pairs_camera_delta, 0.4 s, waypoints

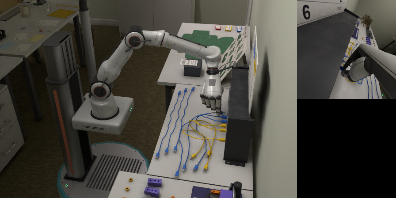R 368 62 1788, 20 84 50, -29 54 -79, 1, tips 21 49 177, 23 78 178, 9 65 89, -15 61 80, -31 59 73. Base. Camera 1144, -3 -83 -55

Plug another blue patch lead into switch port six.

position x=+13 y=+1 z=-2 rotation rx=+0.0 ry=+0.0 rz=-0.1 grip=-1 thumb thumb_x=+3 thumb_y=+21 thumb_z=-7 index index_x=+3 index_y=-19 index_z=-8 middle middle_x=+0 middle_y=+0 middle_z=+0 ring ring_x=+0 ring_y=+0 ring_z=+0 little little_x=+1 little_y=+0 little_z=+0
